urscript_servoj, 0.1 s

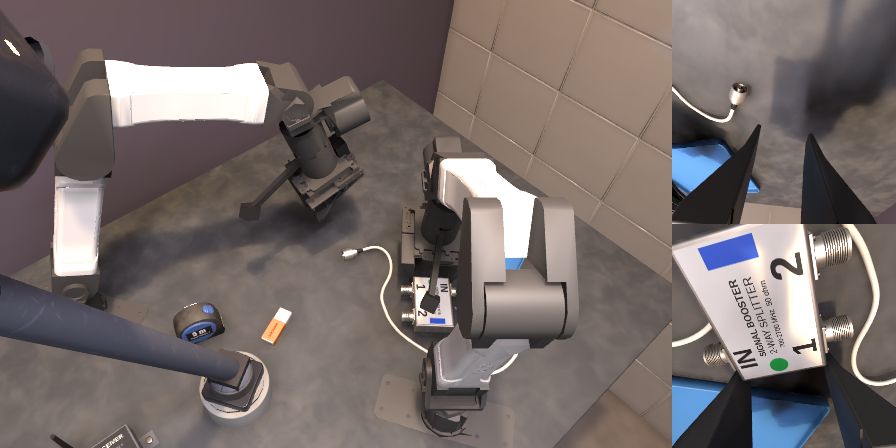R joints 16 -10 133 47 90 5, 263 -238 35, 17 4 -98, -21 98 1, 59. L joints 53 22 82 58 93 12, 299 -24 98, 21 -21 -96, 66 75 -2, 38. Camera -240 -221 783, 60 17 -78, 28 -96 0
servoj([0.2860, -0.1745, 2.3167, 0.8256, 1.5792, 0.0786]) # right
rq_move(53) # right
servoj([0.9315, 0.3904, 1.4391, 1.0164, 1.6150, 0.2008]) # left
rq_move(126) # left

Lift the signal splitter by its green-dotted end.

servoj([0.2281, -0.1799, 2.2461, 0.8766, 1.5181, 0.1742]) # right
rq_move(87) # right
